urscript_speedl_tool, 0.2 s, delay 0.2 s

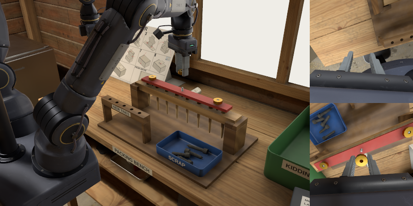R 79 413 976, 0 100 0, -48 0 88, 29. L -248 390 1127, 0 100 0, 39 0 -92, 40. Base. Camera 1492, -2 48 88, 100 4 0

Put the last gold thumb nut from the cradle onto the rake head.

speedl(in_tool([0.002, -0.003, 0.113, 0.00, 0.00, 0.00]), a=5) # right
rq_move(212) # right
speedl(in_tool([0.000, 0.000, 0.000, 0.00, 0.00, 0.00]), a=5) # left
rq_move(162) # left
set_base([0.000, 0.000, 0.00])
